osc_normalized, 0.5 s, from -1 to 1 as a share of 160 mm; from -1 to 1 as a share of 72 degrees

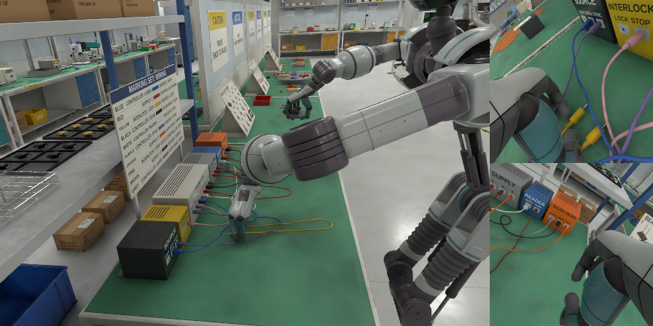R 490 -497 190, 0 0 -100, 99 -17 0, 10, tips 24 36 133, 26 80 135, 9 54 93. L 677 179 -1, 0 0 -100, -15 -99 0, 10, tips 24 -37 133, 26 -79 135, 8 -54 93. Base. Camera 508 1109 675, 14 -90 -40, -99 -13 -5

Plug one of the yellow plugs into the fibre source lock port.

[-0.002, 0.000, 0.000, 0.000, 0.000, 0.000, 0.82, 0.000, 0.000, 0.000, 0.000, 0.000, 0.000, 0.000, 0.000, 0.000, 0.000, 0.000, 0.000, 0.000, 0.000, 0.000, 0.99, 0.000, -0.033, 0.001, 0.007, 0.048, 0.004, 0.000, 0.000, 0.000, 0.000, 0.000, 0.000]
